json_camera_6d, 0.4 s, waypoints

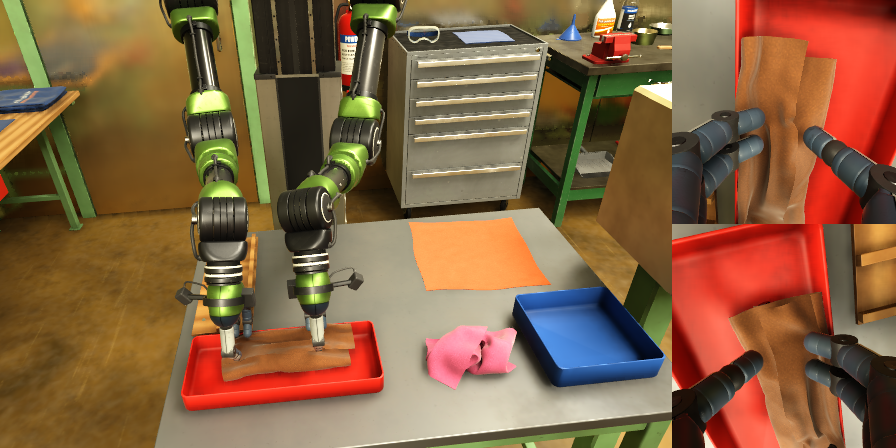R -174 209 884, 4 76 64, 3 -65 76, 31, tips 0 -25 145, 12 23 147, -12 23 146. L -34 197 895, 3 79 61, 11 60 -79, 29, tips 0 24 146, 12 -23 147, -12 -23 147. Base. Camera 1560, -4 -84 -54
{"right": {"position": [-0.174, 0.209, 0.884], "rotation": [-0.999, 0.014, 0.046, 0.026, -0.646, 0.763], "gripper": 0.031, "thumb": [0.000, -0.025, 0.145], "index": [0.012, 0.023, 0.147], "middle": [-0.012, 0.023, 0.146]}, "left": {"position": [-0.034, 0.197, 0.895], "rotation": [0.993, -0.096, 0.070, 0.115, 0.605, -0.788], "gripper": 0.029, "thumb": [0.000, 0.024, 0.146], "index": [0.012, -0.023, 0.147], "middle": [-0.012, -0.023, 0.147]}, "base": [0.000, 0.000, 0.000]}

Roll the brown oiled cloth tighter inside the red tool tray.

{"right": {"position": [-0.164, 0.221, 0.889], "rotation": [-0.999, 0.022, 0.026, 0.008, -0.599, 0.801], "gripper": 0.015, "thumb": [0.000, -0.017, 0.143], "index": [0.012, 0.017, 0.145], "middle": [-0.012, 0.018, 0.145]}, "left": {"position": [-0.028, 0.210, 0.900], "rotation": [0.993, -0.092, 0.073, 0.113, 0.584, -0.803], "gripper": 0.020, "thumb": [0.000, 0.018, 0.144], "index": [0.012, -0.018, 0.146], "middle": [-0.012, -0.018, 0.146]}, "base": [0.000, 0.000, 0.000]}
